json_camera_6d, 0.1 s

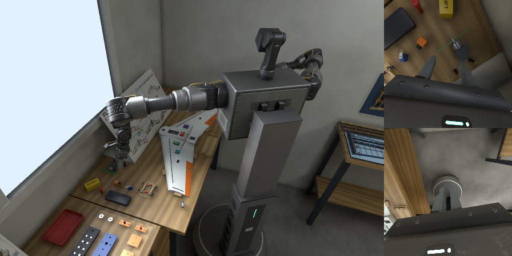R 502 -120 1705, -4 78 62, 99 12 -8, 12. L -412 193 1379, -30 82 49, -42 -58 70, 56. Base. Camera 1116, 4 -78 -62
{"right": {"position": [0.502, -0.120, 1.705], "rotation": [0.135, -0.614, 0.778, 0.990, 0.119, -0.079], "gripper": 0.012}, "left": {"position": [-0.412, 0.193, 1.379], "rotation": [-0.855, -0.001, -0.519, -0.424, -0.577, 0.698], "gripper": 0.056}, "base": [0.000, 0.000, 0.000]}

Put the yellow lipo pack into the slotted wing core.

{"right": {"position": [0.502, -0.120, 1.705], "rotation": [0.135, -0.614, 0.778, 0.990, 0.118, -0.079], "gripper": 0.012}, "left": {"position": [-0.458, 0.215, 1.351], "rotation": [-0.811, 0.017, -0.585, -0.492, -0.561, 0.666], "gripper": 0.056}, "base": [0.000, 0.000, 0.000]}
